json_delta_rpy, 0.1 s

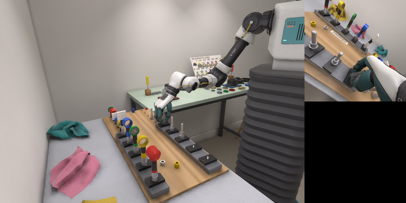R 474 -419 63, 0 0 -100, 96 -29 0, 14, tips 15 32 124, 24 61 125, 6 60 125, -10 43 56, -22 41 51. Base. Camera 1096 114 459, -67 -66 -34, -69 72 -4

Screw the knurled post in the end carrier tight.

{"arm": {"rotation": {"roll": 0.0, "pitch": -0.1, "yaw": -12.4}, "grip": 0.01}}
